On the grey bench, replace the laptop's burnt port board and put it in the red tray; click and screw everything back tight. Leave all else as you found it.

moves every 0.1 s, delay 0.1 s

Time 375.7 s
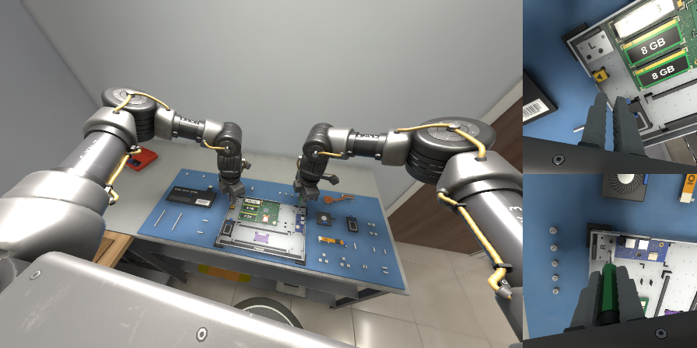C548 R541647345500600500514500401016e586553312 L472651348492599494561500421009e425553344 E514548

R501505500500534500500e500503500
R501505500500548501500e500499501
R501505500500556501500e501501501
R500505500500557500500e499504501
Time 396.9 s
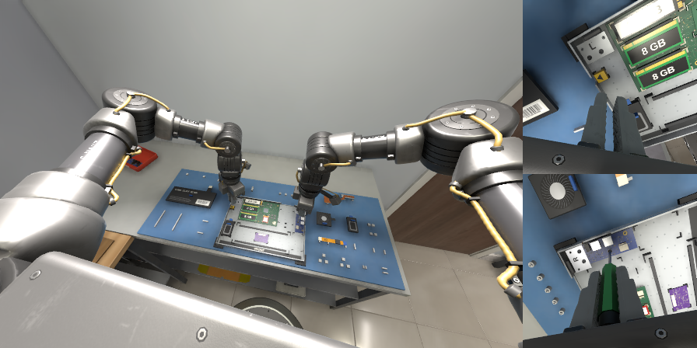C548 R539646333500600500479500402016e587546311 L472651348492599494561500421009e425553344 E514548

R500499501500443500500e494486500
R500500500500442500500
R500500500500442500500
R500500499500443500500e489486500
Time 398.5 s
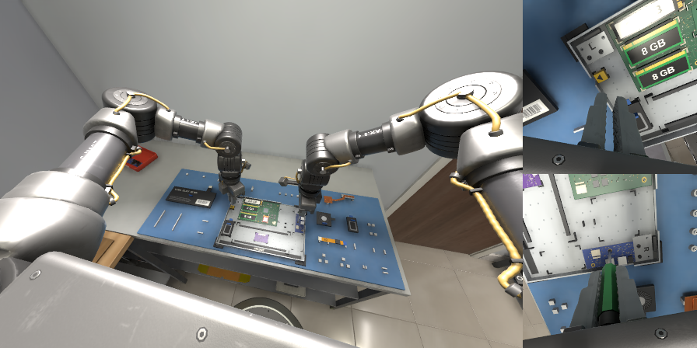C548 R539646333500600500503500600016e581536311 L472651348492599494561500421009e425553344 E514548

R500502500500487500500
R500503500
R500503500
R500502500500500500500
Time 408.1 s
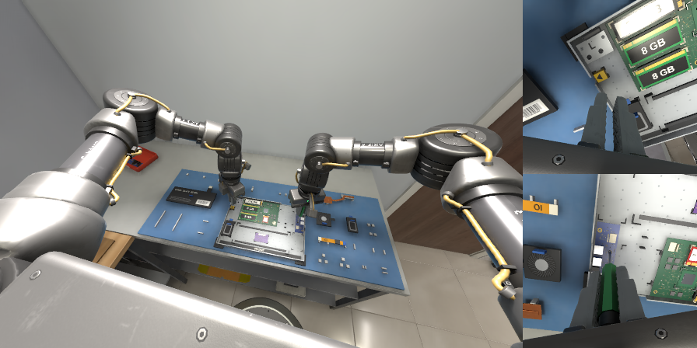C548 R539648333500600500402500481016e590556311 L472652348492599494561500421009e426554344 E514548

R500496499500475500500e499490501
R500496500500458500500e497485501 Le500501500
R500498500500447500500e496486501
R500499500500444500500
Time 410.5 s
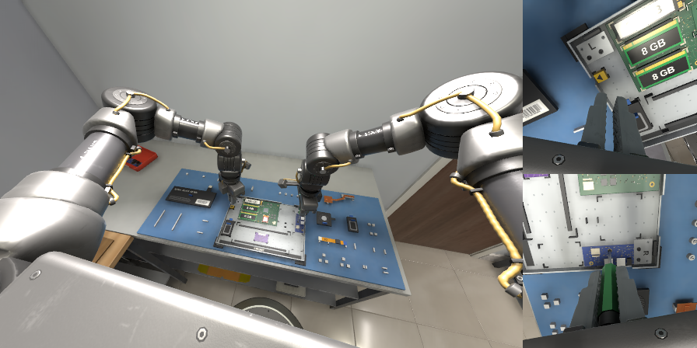C548 R539646333500600500493500600016e581536311 L472651348492599494561500421009e425553344 E514548

R500502499
R500503500
hold
hold
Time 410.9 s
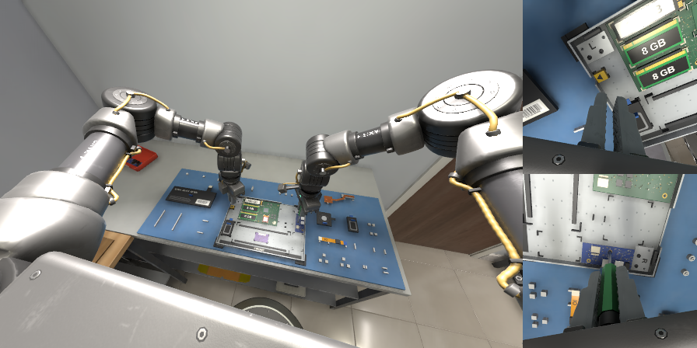C548 R539647333500600500482500598016e580536312 L472651348492599494561500421009e425553344 E514548

R500501500
R500501500500500500500
hold
R500501500500501500500
R500503500500508500500
R500505500500517500500
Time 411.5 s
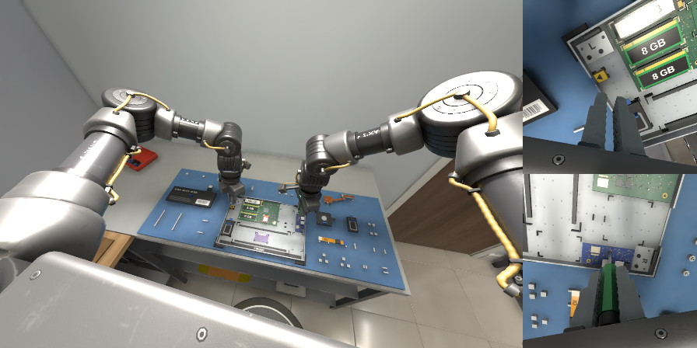C548 R539647333500600500482500598016e580536312 L472651348492599494561500421009e425553344 E514548

R500505500500532500500
R500505500500545500500
R500505500500551501500
R501505500500553501500
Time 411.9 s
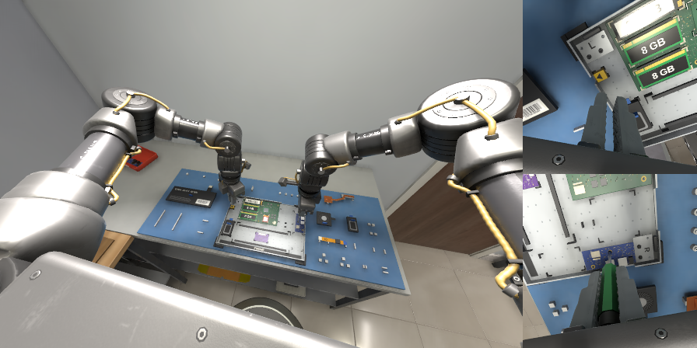C548 R539647334501600500524500597016e582539312 L472651348492599494561500421009e425553344 E514548

R500505500500553501500
R500505500500553500500
R500505500500553500500
R501505500500554500500
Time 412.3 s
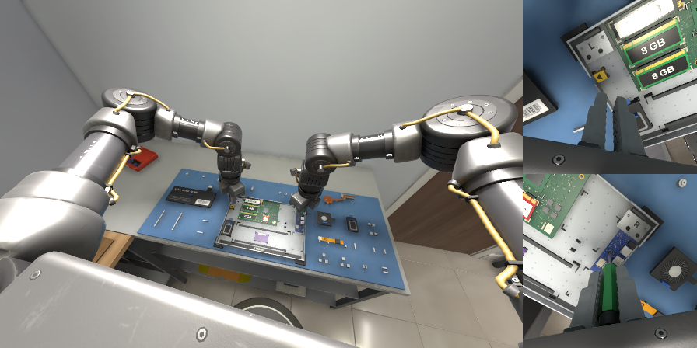C548 R539647334500600500584500555016e586545312 L472651348492599494561500421009e425553344 E514548

R501505500500554501500e506514499 Le500500501
R501505500500554501500
R500505500500553500500
R500505500500553500500
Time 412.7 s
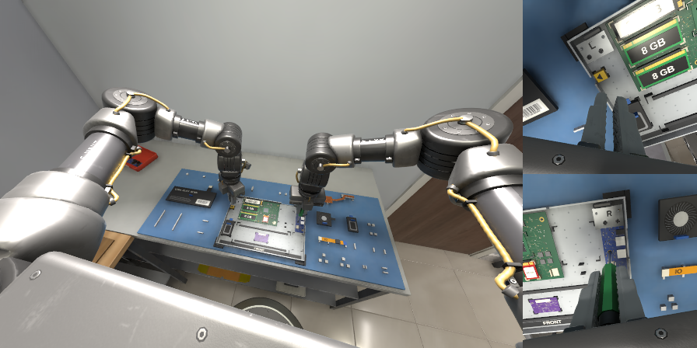C548 R539647334500600500598500482016e589550312 L472651348492599494561500421009e425553344 E514548

R501505500500553500500
R501505500500553500500e501507500
R501505500500554500500e499502501
R501505500500550500500e501507500
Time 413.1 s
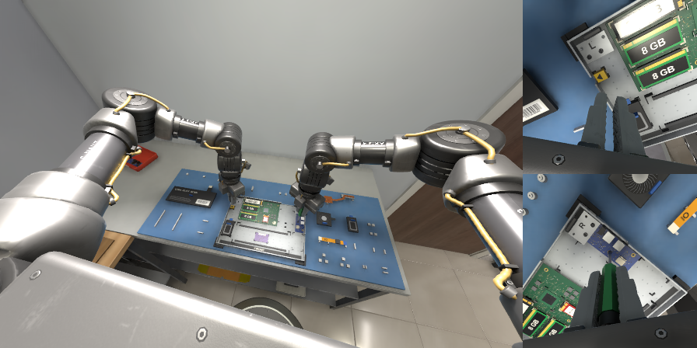C548 R539647334500600500559500419016e590554311 L472651348492599494561500421009e425553344 E514548

R501505500500533500500e501508500
hold
hold
R500505500500501500500
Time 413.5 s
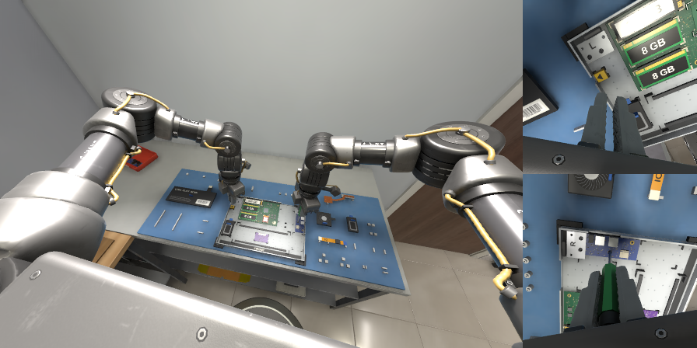C548 R539647333500600500516500401016e590555311 L472651348492599494561500421009e425553344 E514548

hold
R500505500500505500500
R501505500500512500500e499497500
R501505500500525500500e499498500
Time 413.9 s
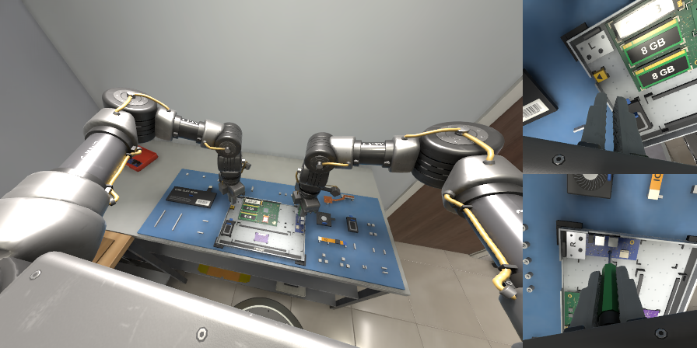C548 R539647334500600500514500401016e590555311 L472651348492599494561500421009e425554344 E514548

R500505500500540500500e500505500
R500505500500551500500e499504501
R501505500499555500500e500505500
R501505500500555500500e499501501
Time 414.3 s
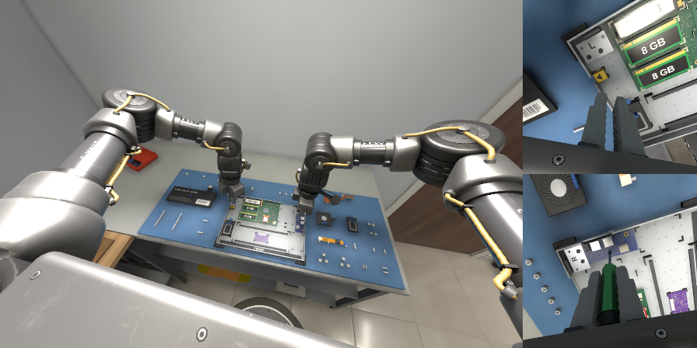C548 R539647334500600500464500407016e590554311 L472651348492599494561500421009e425553344 E514548

R500505500500555500500e499501500
R500505500500543500500e500506500
R500505500500524500500e501506499
hold
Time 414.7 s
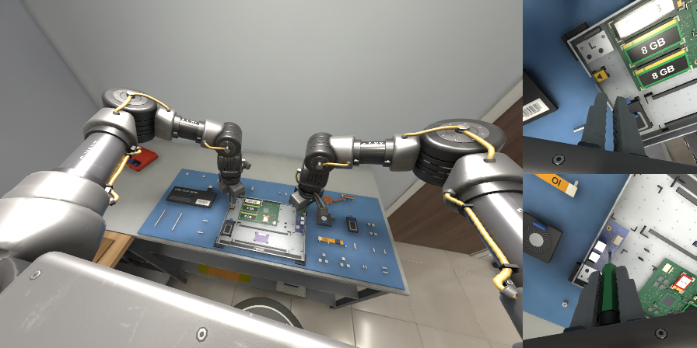C548 R539647334500600500412500452016e590554312 L472651348492599494561500421009e425553344 E514548

hold
hold
R501504500500498501500 L505500500502501496521
R501502500499495501500 L510499499505502492500
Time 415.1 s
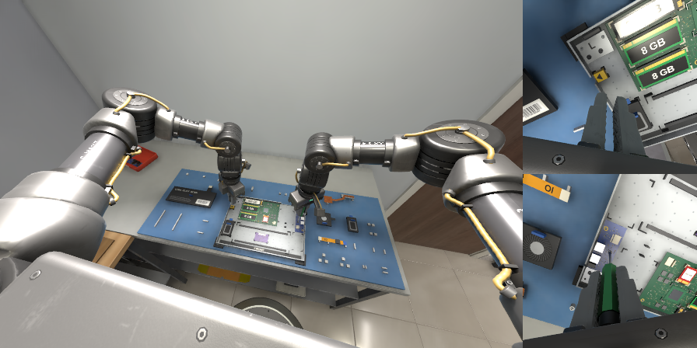C548 R539647334500600500409500458016e590554311 L472651348492599494561500421009e425553344 E514548

R500498500500494500500 L518497498509504484500
R499493500500494499500e496486502 L526496496514507477500
R497485502500491499500e494476502 L533493493518509470500
R494479505500486500500e492473501 L538490491520509465500
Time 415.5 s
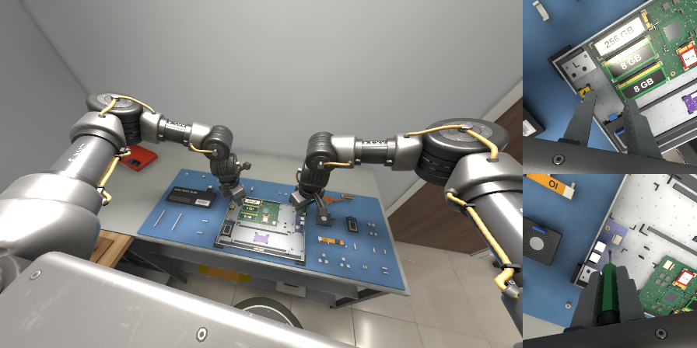C548 R539646333500600500413500451016e590552311 L479650347513599506556498417030e415556341 E514548

R490479510500478500500 L540488490520509463500
R486482514500471500500 L540488491520509463500
R486487515500470500500 L539488493519508465500
R489494511500474500500 L536491494517505467500e479558465
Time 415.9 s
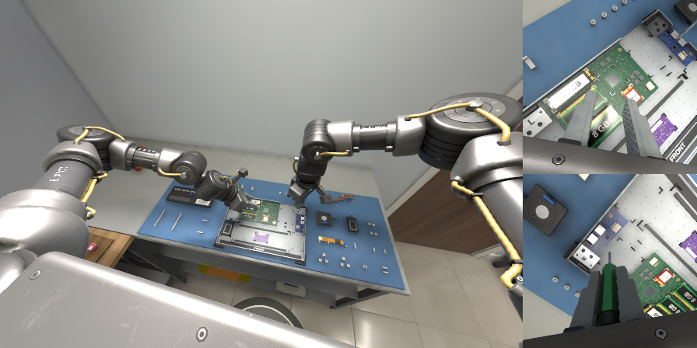C548 R535638337500600500432500427016e584542312 L496645343560576526543497410030e394573330 E514548

R494497507500482500500 L537493494515504467500
R497498504500489500500 L537495493513504468500
R499499502500495500500 L536495493512503469500
L532496493512503471500
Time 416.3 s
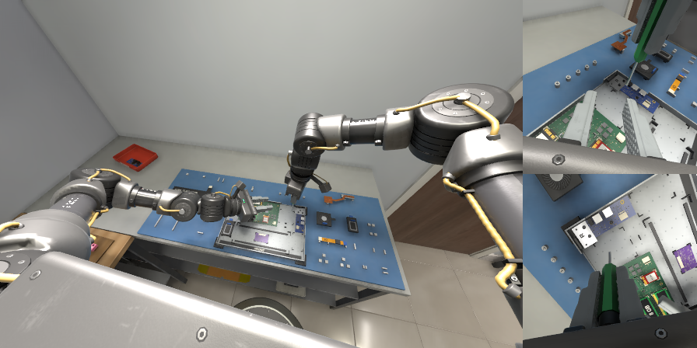C548 R532636341500600500455500411016e579540312 L511643340588536533536498407030e391596318 E514548

L523497494510502478500
L515498495506501486500
L508499497503500493500
hold
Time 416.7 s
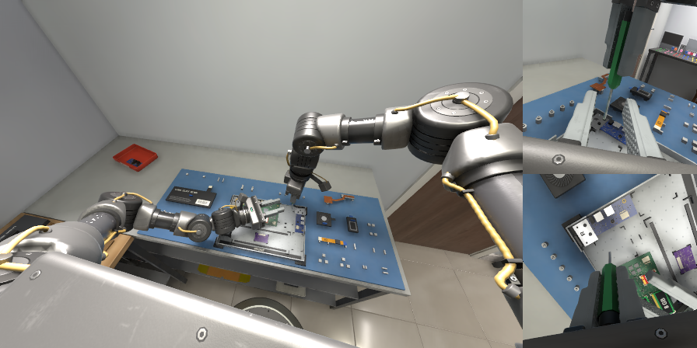C548 R532636341500600500456500410016e579540312 L521641338595502532532500405030e400611312 E514548

hold
hold
hold
L504500501
L509500502
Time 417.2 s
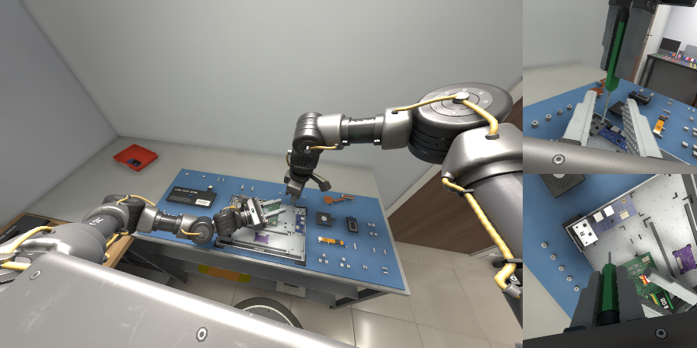C548 R532636341500600500456500410016e579540312 L522641338595500533533500405030e401613311 E514548

L516499505500501500500
L520499506
L520499506
L517500505
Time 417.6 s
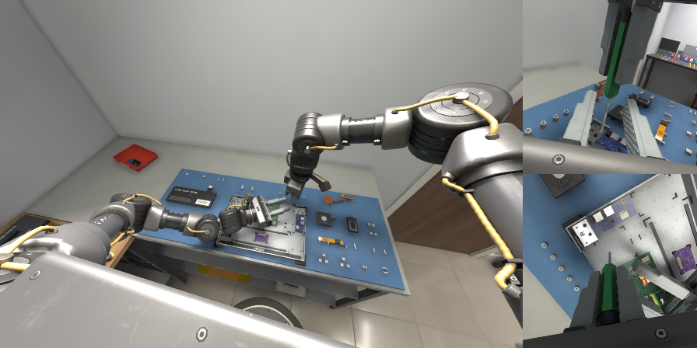C548 R532636341500600500456500410016e579540312 L528641340595500532532500405030e406614313 E514548

L513500504
R500500499500499500500 L509500503
L505500502
R500500500
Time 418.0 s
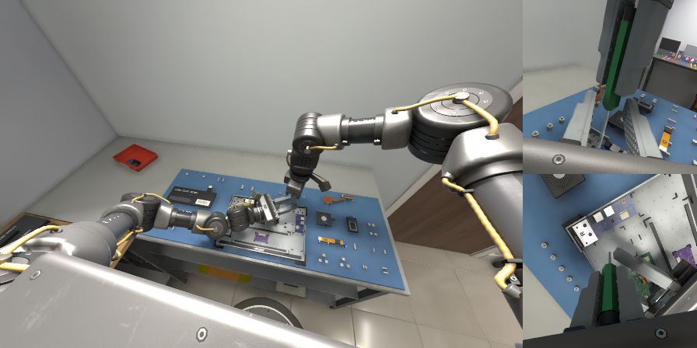C548 R532636341500600500456500410016e579540312 L534641341595500532532500405030e411615315 E514548

hold
L500500499500500500470
hold
hold
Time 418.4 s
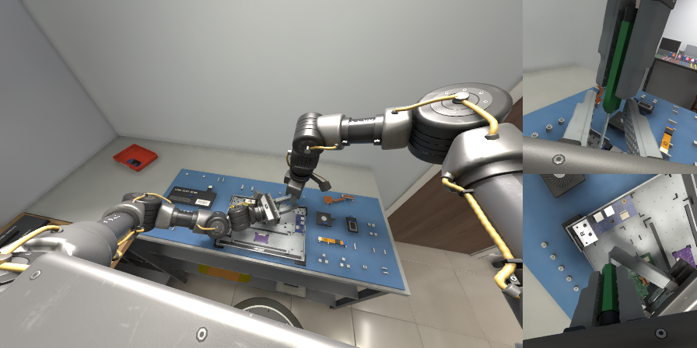C548 R532636341500600500457500410016e579540312 L534641342595500532532500405026e411615315 E514548

hold
hold
hold
R500500500500500500518
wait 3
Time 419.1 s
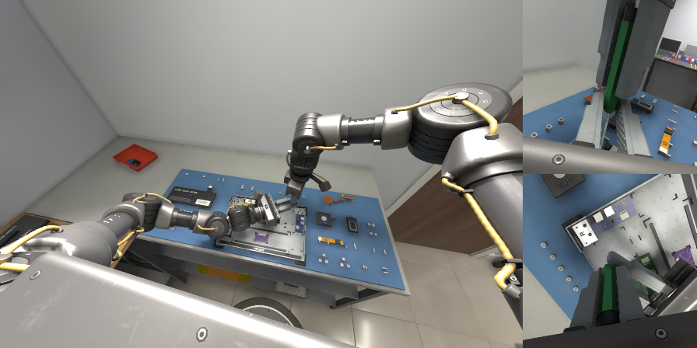C548 R532636341500600499457500410024e579540312 L534641341595500532532500405015e411615315 E514548

hold
hold
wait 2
R500497500
R500492500
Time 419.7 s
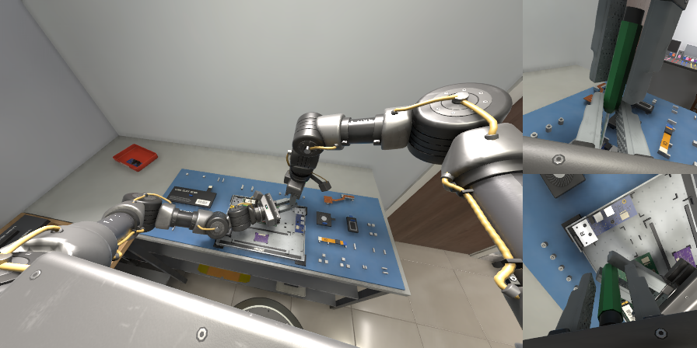C548 R532636341500600500457500410034e579540312 L534641341595500532532500405015e411615315 E514548

R500481500
R500469500
R502458499 L500499500
R505452499e507465490
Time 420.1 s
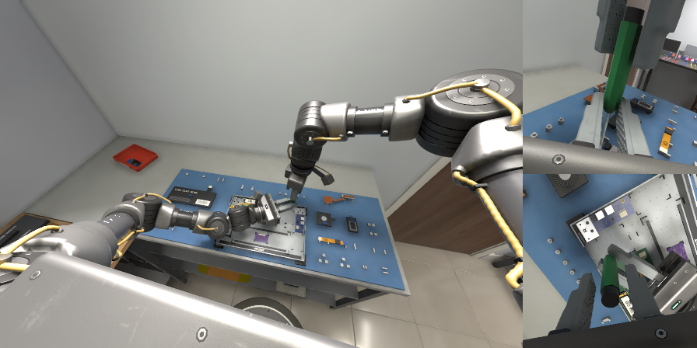C548 R532627341500600500457500410034e580535311 L534641341595500532532500405015e411615315 E514548

R517461496e517470488 Le501498503
R535481492e534484488
R549501488e545498488 L499500501499499502500
R553515485500499500500e548506487 L496501502497498505500
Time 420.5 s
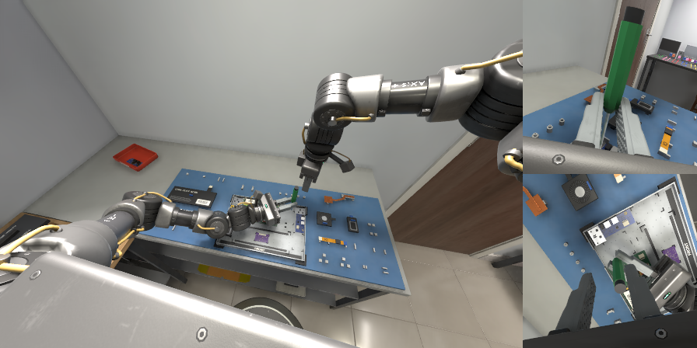C548 R542614339500600500457500410034e588524307 L534641342595500532532500405015e412614316 E514548

R545525481500496500488e543513488 L489501505495495511500
R534533478500494500500e534519491 L480501509492492517500
R526540475500492500500e529525493 L471501513488489524500
R523542475500492500500e525527494 L466501515484487530500
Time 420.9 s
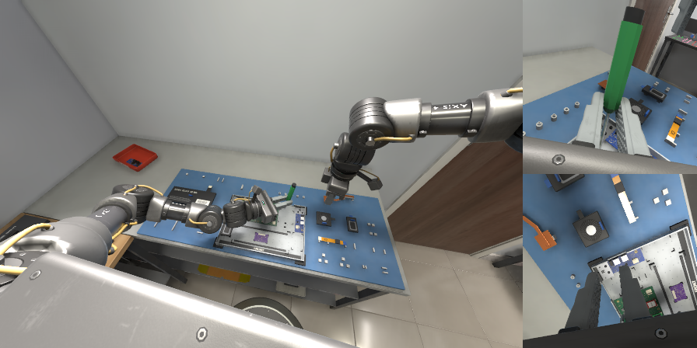C548 R559625331500600500462500407022e605528303 L528641344590521539540498409015e406609318 E514548

R522542476500492500500e522527494 L467501517483484529500
R522540478500493500500e518526494 L473502519482481523500
R520537479500493500500 L479504519482479517500
R517534480500494500500 L482504521482476513500
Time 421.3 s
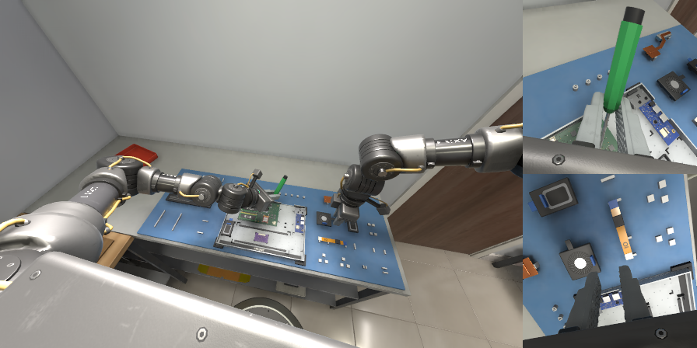C548 R569644320500600500474500403022e616542299 L515642352562563548565494424015e407587332 E514548

R516532481500494500500 L484504522481474511500
R513532485500495500500 L485505523480472510500
R509533490500497500500 L484505524478469511500
R504529496 L483506524477467511500e550468515
